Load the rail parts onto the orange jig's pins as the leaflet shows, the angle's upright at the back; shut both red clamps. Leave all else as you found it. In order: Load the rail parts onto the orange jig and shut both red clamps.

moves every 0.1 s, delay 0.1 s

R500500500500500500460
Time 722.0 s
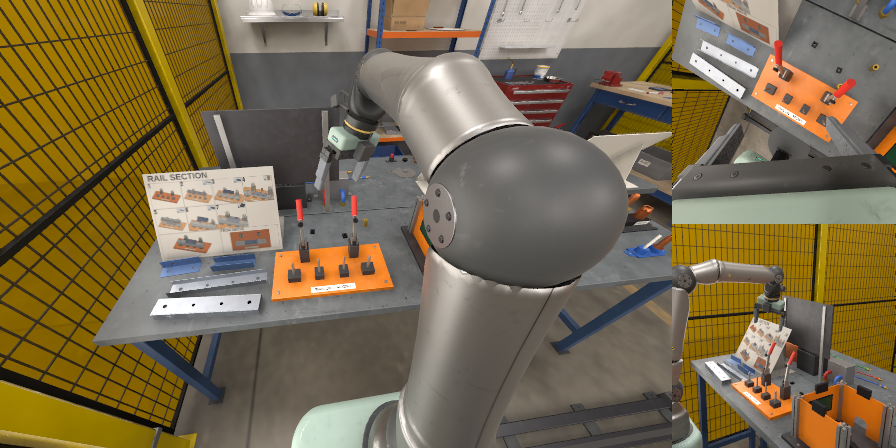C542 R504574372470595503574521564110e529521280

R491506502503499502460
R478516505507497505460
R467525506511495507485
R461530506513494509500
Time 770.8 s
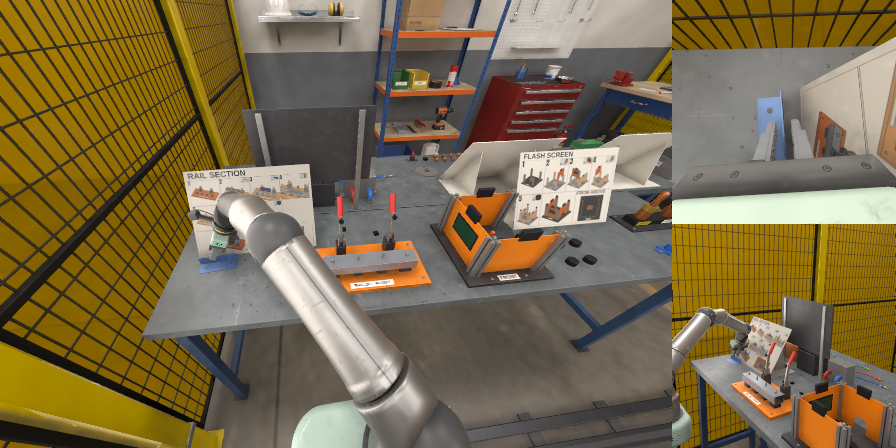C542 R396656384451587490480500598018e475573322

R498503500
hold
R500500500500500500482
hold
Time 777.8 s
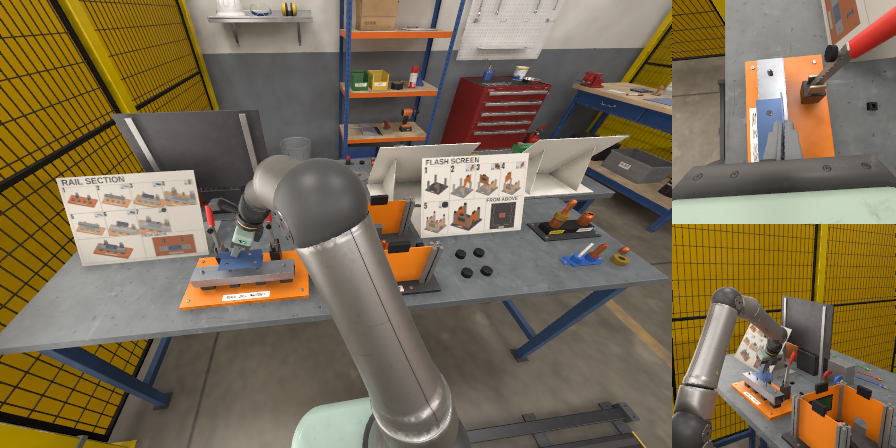C542 R428631365450587495490500599002e498536300

R500514500
R500513500
R500510500
R501506500
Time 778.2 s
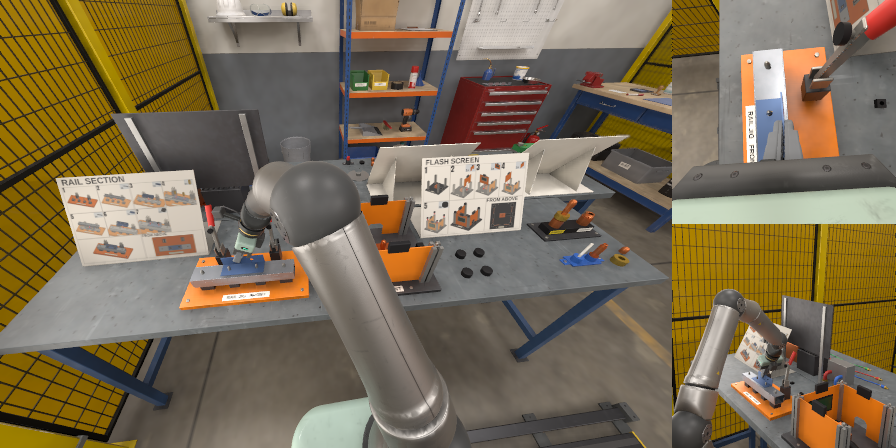C542 R427637365451587495490500599002e496538302

hold
hold
hold
R500501500500500500512
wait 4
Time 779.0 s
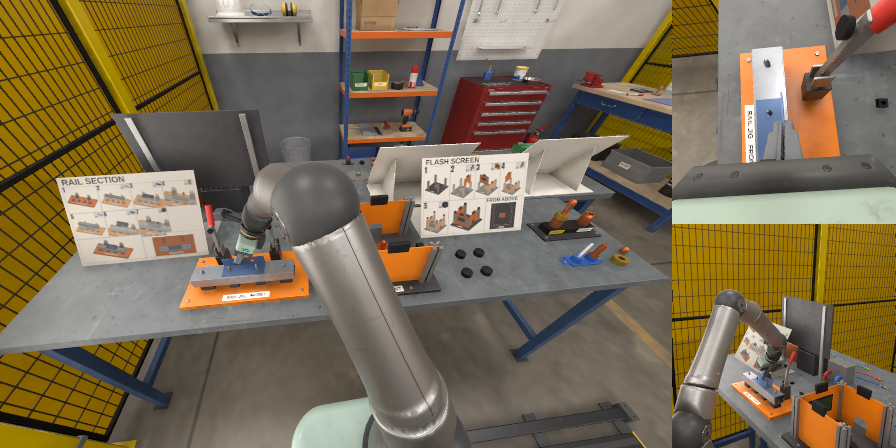C542 R428638365451587495490500599002e496539303

hold
hold
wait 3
R500486500
R500471501
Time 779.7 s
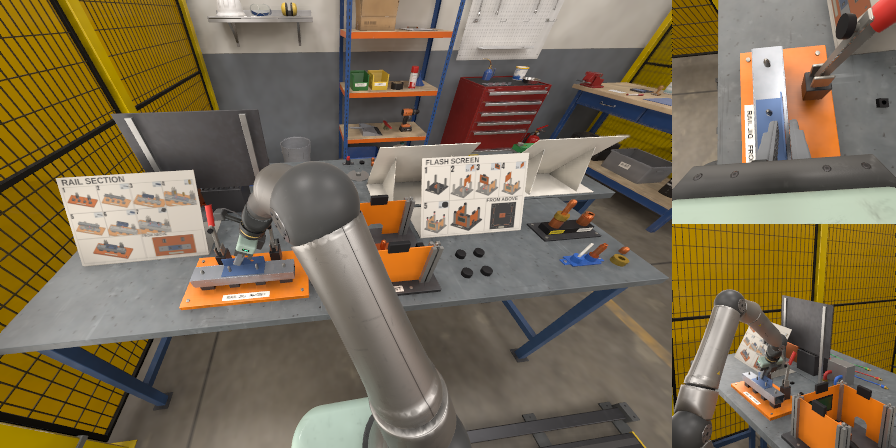C542 R428638365451587494490501599014e497538302

R499460506500499502500
R496456513500498504500
R496457522499497505500
R495462529499496506520
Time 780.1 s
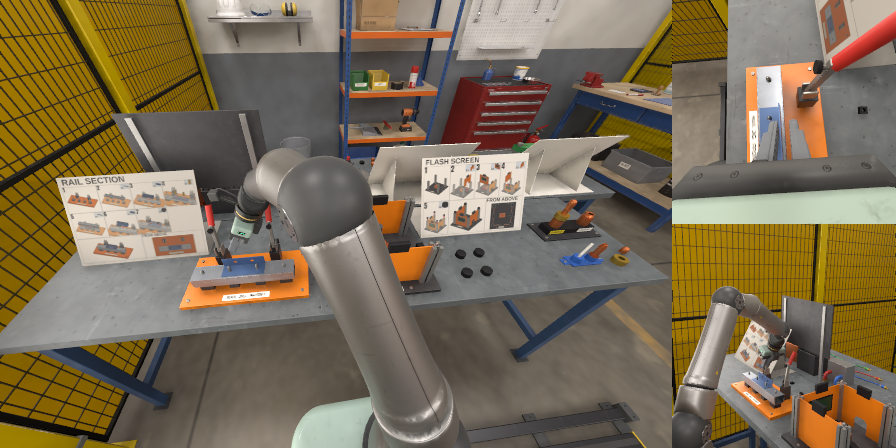C542 R427619369447585494488500599014e500536302

R496470537499497506500
R499477542499497507500
R504485546498497507500
R509494547498499507500
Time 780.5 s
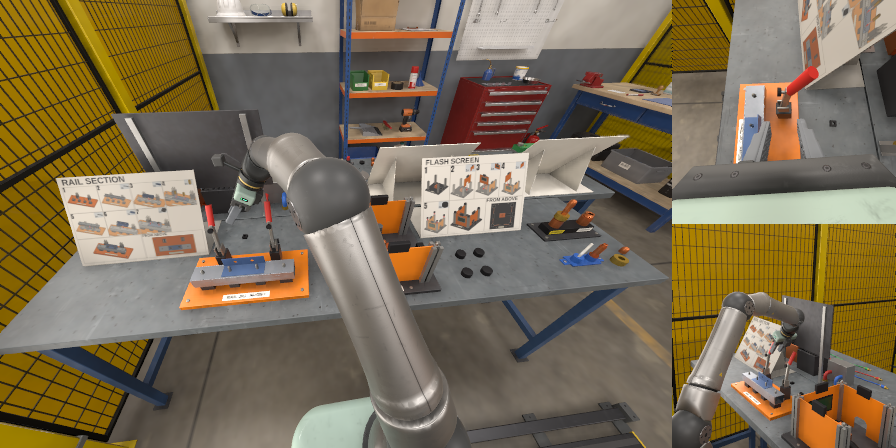C542 R426607386440579489483500598034e500545315

R515504545499500506500
R521513541500500506500
R523523535500500505500
R524531529500500504500
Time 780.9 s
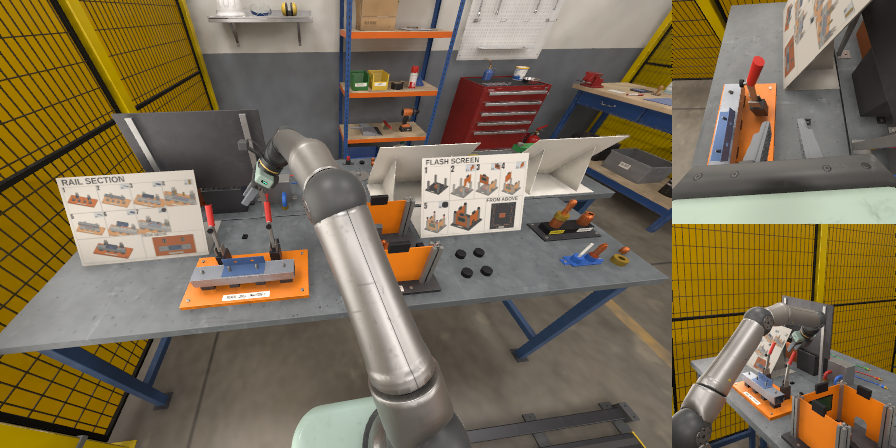C542 R434610405434574488482500598034e504557329

R521538520500500503500
R519543512500500502500
R515546503500499501500e502513510
R511548498500498501500
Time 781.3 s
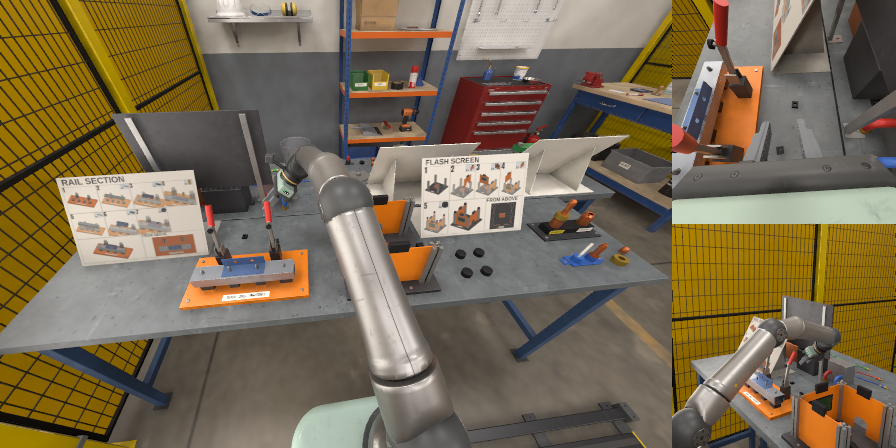C542 R442625413431571487482500598034e507563335

R507548494500497500500
R506548492500497500500
R503541491500497500500
R501531492500497500500
